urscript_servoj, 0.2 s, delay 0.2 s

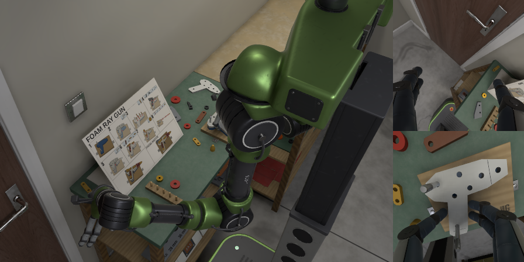R joints 26 -6 93 37 -96 77, 398 -304 48, 0 -3 -100, -20 -98 3, 38, tips 0 -29 145, 12 26 146, -12 26 147. L joints 52 -6 126 53 -98 86, 421 459 287, 45 21 -87, 61 -78 13, 126, tips 0 75 145, 12 -74 147, -12 -74 147. Torso joints 816. Base. Camera -132 779 1281, 36 -58 -73, -83 -55 3
servoj([0.4504, -0.1125, 1.6268, 0.6535, -1.6714, 1.3383]) # right
rq_move(179) # right
set_thumb([0.000, -0.029, 0.145]) # right
set_index([0.012, 0.026, 0.146]) # right
set_middle([-0.012, 0.026, 0.147]) # right
servoj([0.8992, -0.0969, 2.2016, 0.9236, -1.7049, 1.5038]) # left
rq_move(0) # left
set_thumb([0.000, 0.075, 0.145]) # left
set_index([0.012, -0.074, 0.147]) # left
set_middle([-0.012, -0.074, 0.147]) # left
set_torso([0.816])
set_base([0.000, 0.000, 0.0000])

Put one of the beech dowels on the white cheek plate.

servoj([0.4516, -0.1160, 1.6586, 0.6554, -1.6939, 1.3547]) # right
rq_move(171) # right
set_index([0.012, 0.029, 0.146]) # right
set_middle([-0.012, 0.029, 0.147]) # right
